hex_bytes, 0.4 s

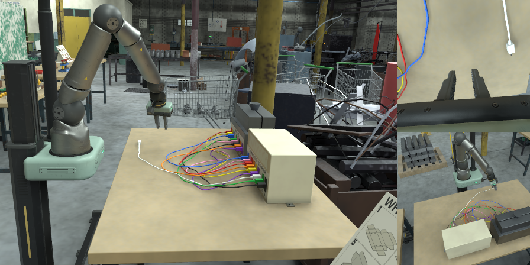R -155 426 1623, 9 92 38, -98 0 22, 28. Base. Camera 533, 1 27 96, 100 -3 0

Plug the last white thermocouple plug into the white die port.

7E4C4D98A68680A463BF9800800800
